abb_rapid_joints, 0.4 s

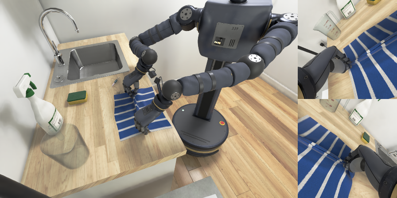R joints 40 57 -41 118 30 -103 83, 511 -353 939, 2 -1 -100, 70 -72 2, 0, tips 16 40 125, 22 52 126, 3 47 126, -12 47 122, -28 49 109. L joints 81 -17 -85 33 76 -48 5, 660 -203 938, 3 -3 -100, -69 72 -4, 0, tips 16 -40 125, 21 -54 126, 5 -49 125, -12 -47 122, -28 -49 109. Torso joints 697. Camera 972 12 1482, -61 -36 -71, -46 89 -5
T_ROB_R: MoveAbsJ [40.2,57.0,-41.2,118.0,30.2,-103.1,83.2], vmax, fine, tool0;
T_ROB_R: g_MoveTo 0.0;
T_ROB_R: Set_thumb [16.0,40.3,124.9];
T_ROB_R: Set_index [21.9,52.1,126.0];
T_ROB_R: Set_middle [3.0,47.4,125.5];
T_ROB_R: Set_ring [-12.5,47.1,122.1];
T_ROB_R: Set_little [-28.0,49.0,109.1];
T_ROB_L: MoveAbsJ [80.8,-16.6,-84.7,33.1,75.6,-47.6,4.9], vmax, fine, tool0;
T_ROB_L: g_MoveTo 0.0;
T_ROB_L: Set_thumb [16.0,-40.0,125.1];
T_ROB_L: Set_index [21.2,-53.5,126.5];
T_ROB_L: Set_middle [5.3,-49.0,125.4];
T_ROB_L: Set_ring [-12.4,-46.6,121.9];
T_ROB_L: Set_little [-27.6,-49.1,109.0];
Set_torso [697.3];

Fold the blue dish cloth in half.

T_ROB_R: MoveAbsJ [47.7,54.5,-41.3,116.7,28.7,-106.0,77.1], vmax, fine, tool0;
T_ROB_R: g_MoveTo 0.5;
T_ROB_R: Set_thumb [21.4,83.0,99.4];
T_ROB_R: Set_index [18.7,28.1,113.3];
T_ROB_R: Set_middle [5.7,35.2,118.2];
T_ROB_R: Set_ring [-12.5,47.4,122.0];
T_ROB_R: Set_little [-27.7,49.7,109.0];
T_ROB_L: MoveAbsJ [84.2,-12.2,-84.0,38.1,76.5,-42.5,6.0], vmax, fine, tool0;
T_ROB_L: g_MoveTo 0.5;
T_ROB_L: Set_thumb [21.1,-82.9,99.8];
T_ROB_L: Set_index [18.9,-27.9,114.0];
T_ROB_L: Set_middle [5.0,-37.4,118.5];
T_ROB_L: Set_ring [-12.4,-47.0,121.9];
T_ROB_L: Set_little [-27.7,-49.8,109.0];
